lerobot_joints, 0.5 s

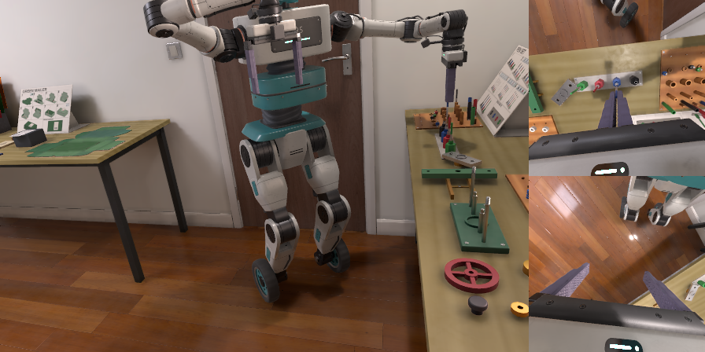R joints 121 50 -98 113 -66 97 -117, 388 -209 1076, 0 0 -100, 0 100 0, 128. L joints 46 74 -41 102 80 -98 73, 413 440 907, 0 0 -100, -77 64 0, 4. Torso joints 359. Base. Camera 1389 -687 1264, -86 34 -39, 42 90 -13
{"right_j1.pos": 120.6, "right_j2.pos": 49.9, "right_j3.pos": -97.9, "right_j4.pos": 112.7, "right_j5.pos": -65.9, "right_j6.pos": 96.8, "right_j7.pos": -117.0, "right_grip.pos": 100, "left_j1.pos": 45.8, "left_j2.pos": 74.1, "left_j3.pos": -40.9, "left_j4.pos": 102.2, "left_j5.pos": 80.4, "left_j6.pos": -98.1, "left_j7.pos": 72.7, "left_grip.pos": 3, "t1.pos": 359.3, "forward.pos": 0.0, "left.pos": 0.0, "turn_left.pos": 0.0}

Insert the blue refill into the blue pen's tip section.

{"right_j1.pos": 120.6, "right_j2.pos": 49.9, "right_j3.pos": -97.9, "right_j4.pos": 112.7, "right_j5.pos": -65.9, "right_j6.pos": 96.8, "right_j7.pos": -117.1, "right_grip.pos": 100, "left_j1.pos": 44.5, "left_j2.pos": 73.9, "left_j3.pos": -41.4, "left_j4.pos": 101.9, "left_j5.pos": 79.6, "left_j6.pos": -96.4, "left_j7.pos": 72.6, "left_grip.pos": 0, "t1.pos": 359.3, "forward.pos": -0.3, "left.pos": -0.1, "turn_left.pos": 0.0}
